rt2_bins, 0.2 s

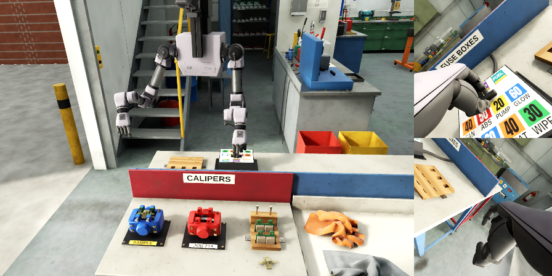R 500 -329 149, 0 0 -100, 90 44 0, 24, tips 16 20 108, 23 73 110, 5 43 74, -11 40 66, -27 38 60. L 503 300 88, 2 0 -100, -100 -8 -2, 9, tips 14 -33 124, 21 -57 126, 5 -57 126, -12 -43 56, -28 -40 51. Base. Camera 1873 482 884, -87 -22 -45, -23 97 -3

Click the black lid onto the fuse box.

0 128 128 128 128 128 128 192 128 128 128 128 128 128 128 128 128 128 128 128 128 128 128 129 128 137 128 128 128 232 128 129 127 128 127 128 128 127 128 128 128 128 128 128 128 128 128 128
